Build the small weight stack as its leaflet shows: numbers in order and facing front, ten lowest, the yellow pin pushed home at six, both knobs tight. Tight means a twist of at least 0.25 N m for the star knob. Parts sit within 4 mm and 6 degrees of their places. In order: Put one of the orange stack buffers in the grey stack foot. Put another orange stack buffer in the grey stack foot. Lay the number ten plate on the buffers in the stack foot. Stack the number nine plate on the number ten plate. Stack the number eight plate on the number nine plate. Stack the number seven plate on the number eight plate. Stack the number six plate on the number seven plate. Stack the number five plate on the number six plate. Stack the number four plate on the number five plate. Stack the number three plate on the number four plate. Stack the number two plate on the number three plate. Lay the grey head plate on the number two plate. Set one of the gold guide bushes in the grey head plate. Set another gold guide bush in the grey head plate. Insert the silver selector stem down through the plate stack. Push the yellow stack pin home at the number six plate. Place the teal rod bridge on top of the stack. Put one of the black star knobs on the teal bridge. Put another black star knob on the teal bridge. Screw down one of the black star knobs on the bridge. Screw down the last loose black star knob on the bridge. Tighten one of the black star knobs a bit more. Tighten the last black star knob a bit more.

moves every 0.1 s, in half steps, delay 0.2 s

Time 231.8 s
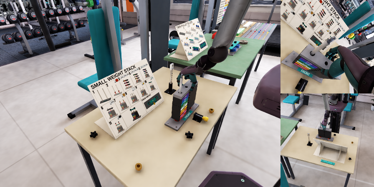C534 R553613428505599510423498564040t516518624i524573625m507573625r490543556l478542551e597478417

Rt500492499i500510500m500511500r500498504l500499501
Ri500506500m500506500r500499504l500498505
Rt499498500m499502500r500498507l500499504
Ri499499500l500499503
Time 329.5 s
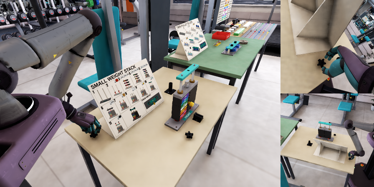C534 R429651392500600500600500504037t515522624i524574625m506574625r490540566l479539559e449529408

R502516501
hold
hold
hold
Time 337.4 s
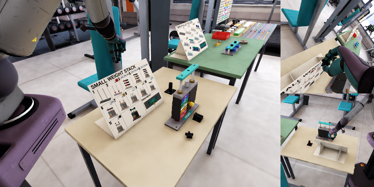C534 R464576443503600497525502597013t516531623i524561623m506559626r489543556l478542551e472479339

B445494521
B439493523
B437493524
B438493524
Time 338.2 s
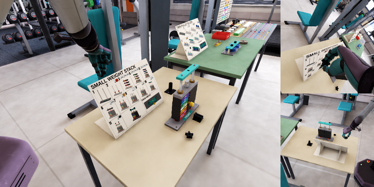C534 R452575404504600497514502599014t516531623i524560623m507559626r489543556l478542551e471479305

B484499506
B494498503
B495492504
B488483508
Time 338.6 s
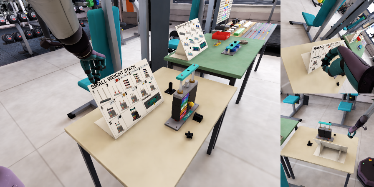C534 R449575391504600498510502599014t516531623i524560623m507559626r489543556l478542551e472479293

B480474512
B474465516
B469458520
B465453523
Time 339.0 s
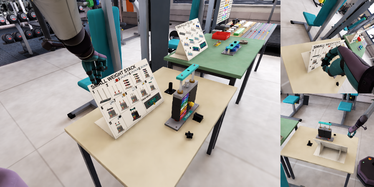C534 R453575388504600497508502600014t516531623i524560623m507559626r489543556l478542551e482479288

B463449525
B461446527
B460445527
Rm498478486 B461446526
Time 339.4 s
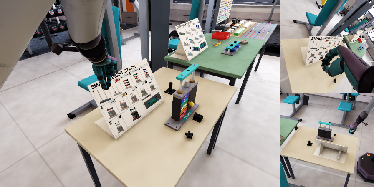C534 R466575377504600498501502600014t516531623i524560623m507559626r489543556l478542551e502479280

B463448525
B465452524
B468457522
B473464518
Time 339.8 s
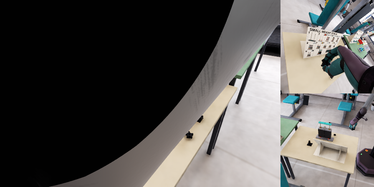C534 R479575368504600498494502600013t516531623i523561623m505558625r489543556l478542551e519479274

B479471514
B485480510
B491489506
B497495503
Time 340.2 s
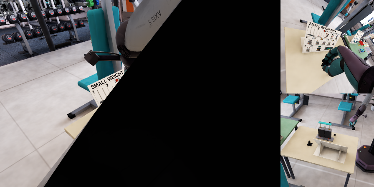C534 R491575360504600499488502599013t516531623i523561623m505558625r489543556l478542551e536479269

B498491503
Rt498524491i499497500m500478486 B495481507
B492470512
B489460517
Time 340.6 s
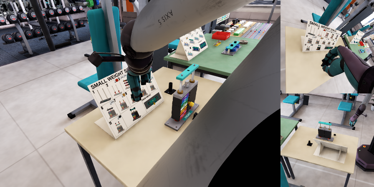C534 R492575360505600498486502599013t516531623i523561623m505558625r489543556l478542551e541479269

B487451520
B485444523
B485439525
B484436526
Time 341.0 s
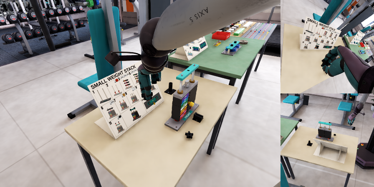C534 R504575361504600499482502598013t516531624i523560624m505558625r489543556l478542551e558479273

Rt497524491 B483434527
B483435527
B484437526
B485441524
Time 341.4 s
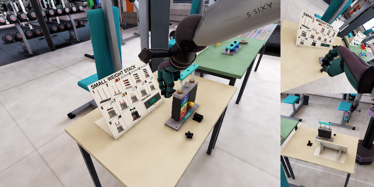C534 R522576364504600499474502596013t515531624i523560624m505558625r489543556l478542551e582479281

B486447522
B488454519
B490463515
B493472511
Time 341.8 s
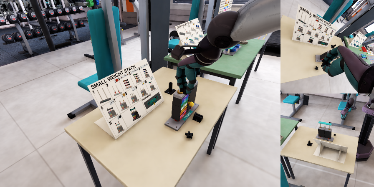C534 R537576368504600499467502594014t515531624i523560624m505558625r489543556l478542551e602479289

B496483507
Rt496524491 B499492504
B504493504
B512485508
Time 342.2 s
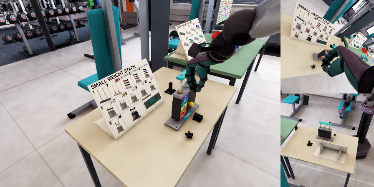C534 R543575370504600499464502593014t515531624i523560624m505558625r489543556l478542551e609479292

B521472513
B528462518
B533455522
B536451524
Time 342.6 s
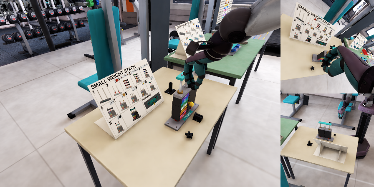C534 R542575378505600500462502592014t514530624i523560624m505558625r489543556l478542551e611479305

B537449525
B536450525
B533455523
B529461519
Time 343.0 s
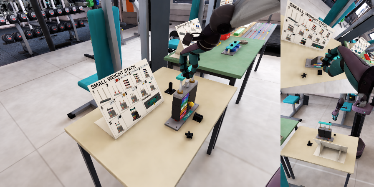C534 R542576400504600500455502589014t514530624i523560624m505558625r489543556l478542551e616479332

B522470515
B514480510
B506491505
hold
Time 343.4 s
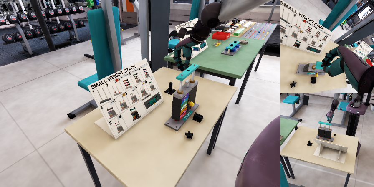C534 R541576416504600500451502587014t514530624i523560624m505558625r489543556l478542551e617479348

hold
hold
Rm500479487
hold
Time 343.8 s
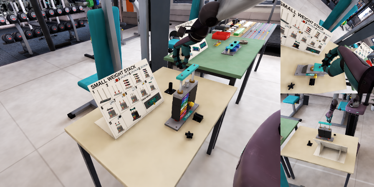C534 R540575417504600500450502587014t514530624i523560624m505558625r489543556l478542551e618479350

hold
hold
hold
hold
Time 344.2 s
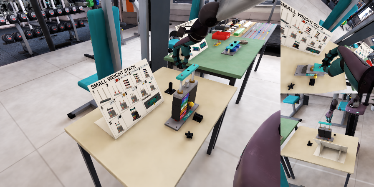C534 R540576417504600500450502587014t514530624i523560624m505558625r489543556l478542551e618479350

hold
R503500497501500502500
R504502495503500505500
R509506492504502509500
R510510488503502511500
R512514489503502511500
R509518490
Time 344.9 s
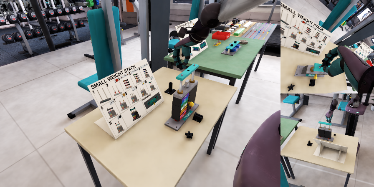C534 R541576417501600501450499587014t514530624i523560624m505558625r489543556l478542551e619479349

R504520493503500505500
R501522496
R499520496
R501516498
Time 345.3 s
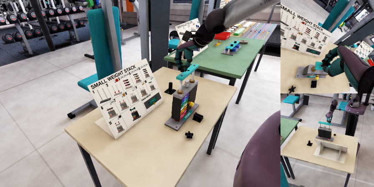C534 R542579416497600503451496587014t514530624i523560624m505558625r489543556l478542551e620480349

R501510498
R501506498
R501502498t497527490i499497499m500478487
Rt497525491i499498499m500479488
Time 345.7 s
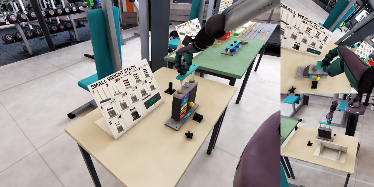C534 R542582415496600503451496587014t514530624i523560624m505558625r489543556l478542551e620481351

hold
Rt497527490i499497499m500478487
Rt498530487i499495498m499476485
Rt499534484i499493497m499475484
R501500498500508500500t499533485
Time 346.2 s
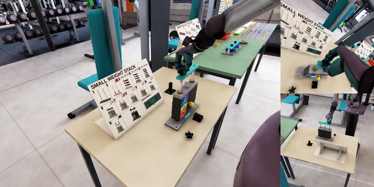C534 R542582415496600503451496587013t514531624i523560624m505558625r489543556l478542551e619481351

R501500498500522500500t497525490i499498499m499480488
R501500498500542500500t497524491m499481490
R500500500500562500500m499479488
R500500500500578500500t500528489i499496499m499476486e451498527
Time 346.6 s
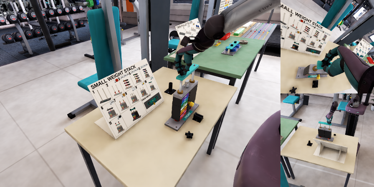C534 R542583415497600503461496592014t513531624i523560623m505559625r489543556l478542551e618480351

R500500500500586500500t501531486i499494498m499474484
R500500500501582498500t502535483i499492497m499473482
R500500500501568498500m498474483
R500498500501548498500m498474484
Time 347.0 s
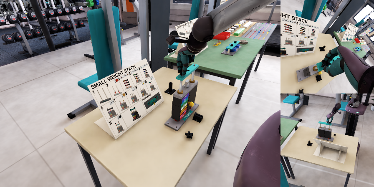C534 R542583415498600504500496600013t512531624i523559623m506559625r489543556l478542551e611479354

hold
Rt501519494i499497499m499486493
Rt501500500i500501500m500499500
Rt500498500i500502500m500502500
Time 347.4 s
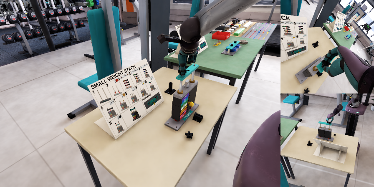C534 R542583416500600504526496596013t512531623i524559623m506559625r489543556l478542551e603480358

Rt500496500i500504500m501504500
R501500498t501491500i501513501m500514499r500499502l500499501
Rt503489500i501519502m501517499r501497503l501497503e505506504
Ri500521502m501518500r500499505l500499504
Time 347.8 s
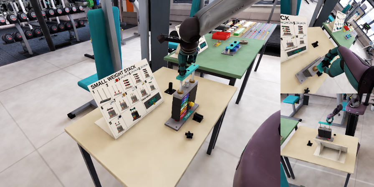C534 R542583416500600504526496596022t512526624i524562623m506563625r490543556l478542551e603480358

Rt502497500i499510501m501507500r500499503l501499503
Rt501501501i499498501m500499501r500500502l501500506
Rm500496501r500501504
Ri500495500r500501504
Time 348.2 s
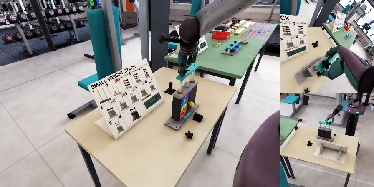C534 R542583416500600504526496596046t515518624i524580625m507578625r490541561l479540555e604480359

Rm500498500
Rr500500502
Rr500499501
hold
Rr500499501
hold
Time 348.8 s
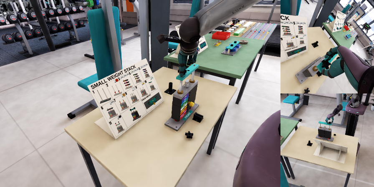C534 R542583416500600504526496596040t515519625i524574625m506574625r490541566l479539559e604480359

hold
R501490498
R504480495
R507466483500494500500
R512456464500486500500t500494500i500505500m500506500
R521450433499472502500i500506500
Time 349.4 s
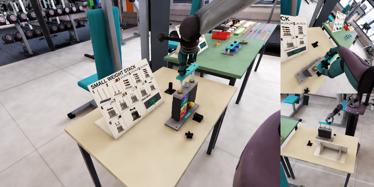C534 R542580415500600504526496597040t515519625i524574625m506574625r490540566l479539559e604478357

R531456405499460502500e552440392
R536480388498448499500e559450388
R536512388498440499500e560472407
R530558409498436499500e567512463
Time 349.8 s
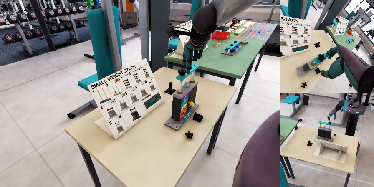C534 R546573402499600504506496600052t515514625i524580625m506580625r490540566l479539559e612469341

R523594434496434499500e577556520
R513628460496434499500e589608575
R506648479496434499500e590644599
R502660486498436499500e582664598
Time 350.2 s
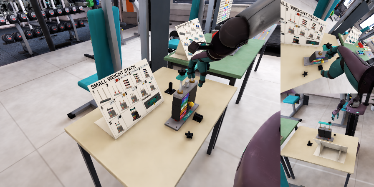C534 R551586389499600502468498595052t515514625i524580625m506580625r490540566l479539559e624476340

R501662490500436500500e563664585
R501662490500436500500e545656569
R501660490501436498500e525642559
R501650490501440498500e509624550
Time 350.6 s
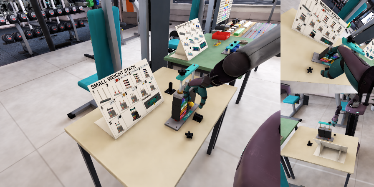C534 R551613388499600500435499576052t515514625i524580625m506580625r490540566l479539559e636503356

R503632490501448498500e499600541
R502598492501460498500e494574529
R502566494500472500500e490552520
R501534496e493528510
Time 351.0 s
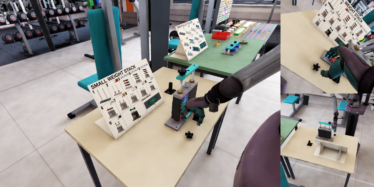C534 R551637386500600500414500552052t515514625i524580625m506580625r490540566l479539559e636521363

R501514498500494500500e496510505
hold
hold
hold
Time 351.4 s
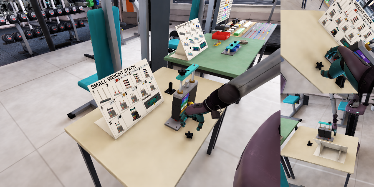C534 R551641386500600500411500546052t515514625i524580625m506580625r490540566l479539559e636524365

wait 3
R501508498t500505500i500495500m500495500
R501522498t501511499i500496500m500495499r500500499
R501540498t500504500i500496500m500496500r500499500
R499554498t501512498i500495500m500495499r500500499l500500499
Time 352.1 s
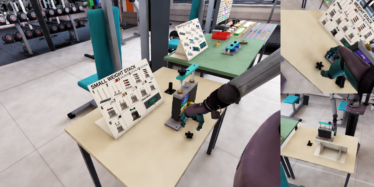C534 R551642386500600500411500546047t515516625i524578625m506578625r490540566l479539559e636526365

R498558499t500497500i500499500m500499500r500500501l500499500
R499554498
R501538498t499494501l500500501
R501524498
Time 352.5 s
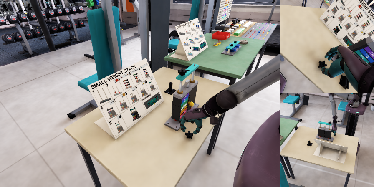C534 R551650386500600500411500546034t516525624i524574625m506573625r490540565l479539559e636533366

Rm500501500
R501504498
hold
Rt500506500i500495500m500496500
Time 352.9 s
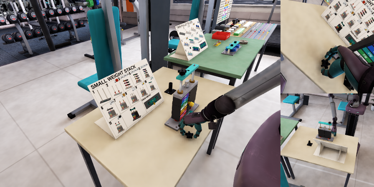C534 R551655386500600500411500546042t515518625i524575625m506575625r490540566l479539560e636539366

hold
Rt500506500i500495500m500496500
Rt500505500i500495500m500496500
Rt500505500i500495500m500496500
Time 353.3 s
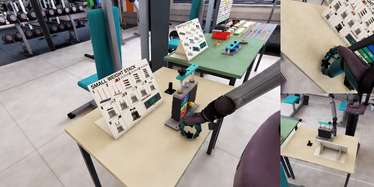C534 R551655386500600500411500546033t515523625i524571625m506572625r490540566l479539560e637539366

Rt500505500i500495500m500496500
Rt500501500i500495500m500496500
Ri500495500m500501500
Rt500500499i500494500
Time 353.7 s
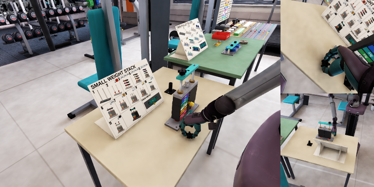C534 R551655386500600500411500546025t515527625i524566626m506568625r490540566l479539560e637539366

Ri500494500
Ri500493500
Ri500493499
Rt501507498i499495498m500497499r500500499
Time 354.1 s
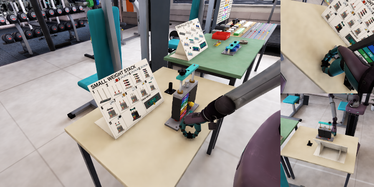C534 R551655386500600500411500546024t515526624i524560626m506570625r490540566l479539560e637539366

Rt502524493i497490496m499490497r500500497l500500498
Rt505538484i496484492m499483493l501500497
Rt504531488i496484493m499487495r500500497
Rt505524491i496479492m500493498r500500497l501501497
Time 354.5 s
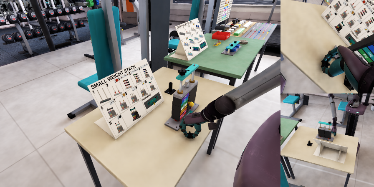C534 R551655386500600500411500546017t514530623i524559626m506565624r490540565l478539559e637539366

R500496500i496478491r500500497
R500492500t506524491r500500497l500500498
R499484498i495480491r500500497l500500498
R499474498
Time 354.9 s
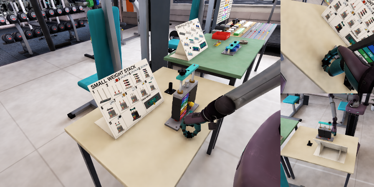C534 R551655386500600500411500546013t513532623i526559626m506562624r490540561l479540555e636539366

R499466498t507525490i494481492r500501497l500501498
R501460498
R501464498
R501472498t507525490i496479491r500501499l500501498
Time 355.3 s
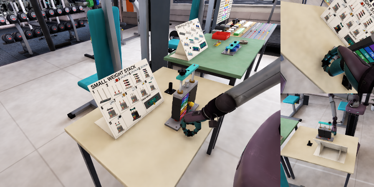C534 R551651386500600500411500546014t513532623i524559626m506562624r490541558l479541553e636533366

hold
hold
Rm501495498r499501499
R499498498
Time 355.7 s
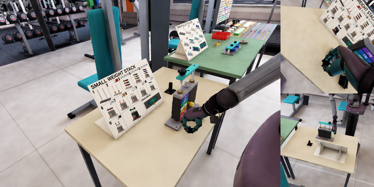C534 R551647386500600500411500546014t514532623i521560626m505561623r490542557l478542551e636530366

hold
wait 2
R501486498
R501468498
R501434498
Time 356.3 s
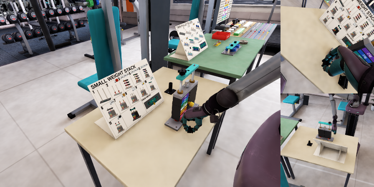C534 R551646386500600500411500546014t514532623i521561626m505561623r490542556l478542551e636529366

R501404498
R501374498t504525490i499477490m501496498r500501500
R501354498
R499344498t505527489m501495498
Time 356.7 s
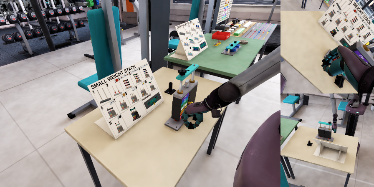C534 R551637386500600500411500546014t514532623i521561626m505561623r490542556l478542551e635520364

R499340498t507531487i492480491m500490496
R499338496t509535484i490480490m499486494
R501338498t510536482i489479490m498485493e416338378
R502342501i490479489e406356369
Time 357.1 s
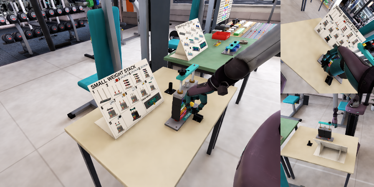C534 R551609387500600500411500546012t512532623i530555625m507564624r490543556l478542551e624484350

R502350509t512539481i492473487m499485494e404382371
R506372531e418418402
R513398558500502500500i494471486m500487495
R521434593
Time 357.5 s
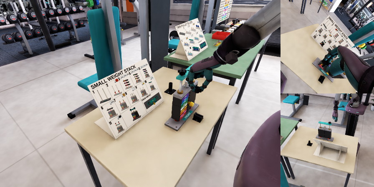C534 R552585387500600500411500546012t512532623i524558626m505561623r490543556l478542551e613466334

R528464622499504502500
R534486643
R538498652499504502500
R538508652499504504500i493470484
